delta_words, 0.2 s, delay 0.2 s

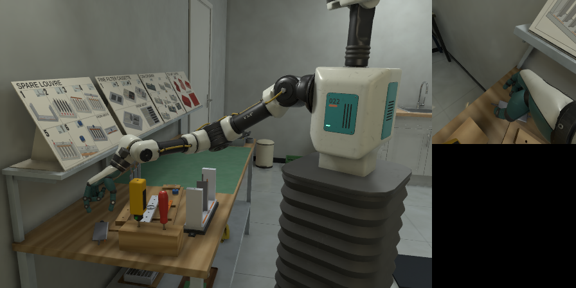R -361 457 987, 7 94 -32, -98 1 -19, 33, tips 15 14 124, 15 80 126, 6 44 74, -10 40 66, -21 39 59. Base. Camera 580, 1 23 97, 100 -2 0

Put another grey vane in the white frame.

R left 17 down 57 away 34 tipaway 6 ccw 3 tipleft 2 close 1t501500500i500500500m500500500r500500499l501500500 B500500500
